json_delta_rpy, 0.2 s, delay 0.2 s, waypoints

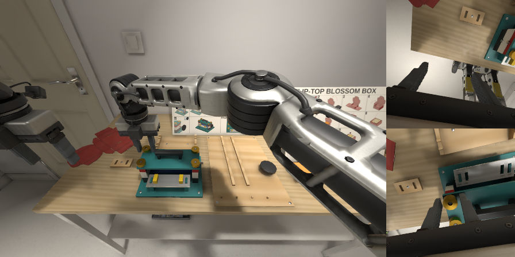R 440 161 112, 0 0 -100, 2 -100 0, 36. L 328 335 191, 0 0 -100, 1 -100 0, 87. Base. Head 0 37. Camera 127 0 435, 80 0 -61, 0 -100 0

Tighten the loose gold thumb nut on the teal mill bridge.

{"right": {"position": {"x": 0.2, "y": 0.2, "z": -0.3}, "rotation": {"roll": 0.0, "pitch": 0.0, "yaw": 48.6}}, "head": {"pan": -0.2, "tilt": 0.0}}
